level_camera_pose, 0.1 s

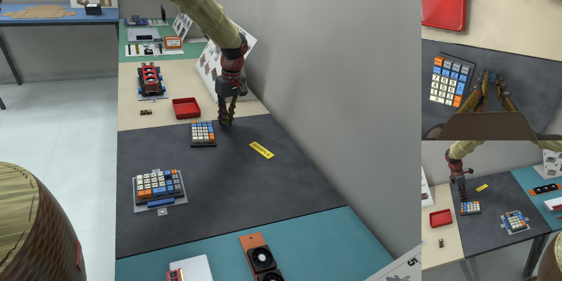R 83 519 768, 1 100 0, 89 -1 46, 15. Camera 552, 3 62 78, 100 -5 0
R521630442501600500589499546015

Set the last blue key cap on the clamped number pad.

R516623433500600500590500544010
